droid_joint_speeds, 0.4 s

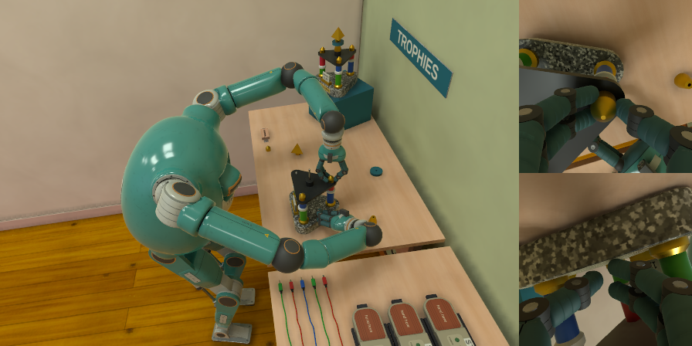R joints 82 36 -70 54 -37 85 -1, 470 -9 58, -56 72 -40, -83 -50 26, 4, tips 0 -11 146, 12 10 146, -12 10 147. L joints 115 47 -84 94 -79 84 55, 501 57 175, 0 0 -100, 97 -26 0, 14, tips 0 16 145, 12 -14 146, -12 -15 147. Torso joints 427. Base. Camera 422 -884 1056, -14 74 -66, 99 8 -11

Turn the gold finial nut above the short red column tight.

[0.00, 0.00, 0.00, 0.00, 0.00, 0.00, 0.00, 0.99, 0.000, 0.000, 0.000, 0.000, 0.000, 0.000, 0.000, 0.000, 0.000, -0.10, -0.03, 0.15, -0.02, -0.07, 0.10, -2.05, 1.00, 0.000, 0.000, 0.000, 0.000, 0.000, 0.000, 0.000, 0.000, 0.000, 0.000, 0.000, 0.000, 0.000]
